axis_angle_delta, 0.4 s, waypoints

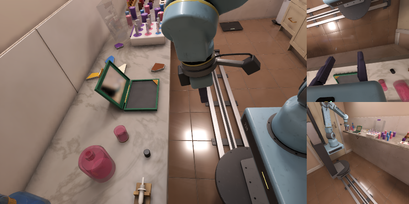R 365 19 969, -21 -1 -98, 0 100 -1, 59. Base. Camera 430 298 1261, 14 -66 -74, -99 -8 -12

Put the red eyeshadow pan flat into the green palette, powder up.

position: 0.1 -0.2 -0.1; rotation: -0.15 -0.75 -0.65 1.0
